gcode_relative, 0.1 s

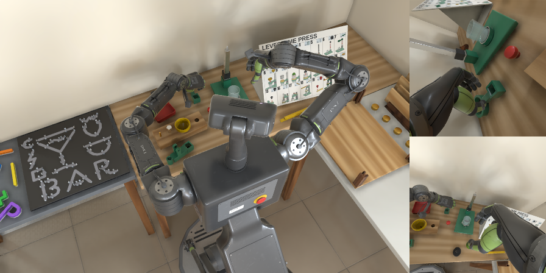R 340 -233 360, 10 25 -96, 94 -34 1, 48, tips 15 15 124, 24 78 126, 6 78 125, -10 41 67, -21 39 59. L 616 -104 56, 47 0 -88, -1 100 -1, 34, tips 15 -22 124, 21 -71 125, 4 -71 125, -12 -72 122, -28 -74 109. Base. Camera -429 274 1309, 52 -21 -83, -41 -91 -3

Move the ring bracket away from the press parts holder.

T1 G91 G1 X0.0 Y0.0 Z0.0 A0.0 B0.0 C0.0 S47.9
T2 G91 G1 X5.0 Y1.1 Z-7.1 A0.0 B0.0 C0.0 S34.2
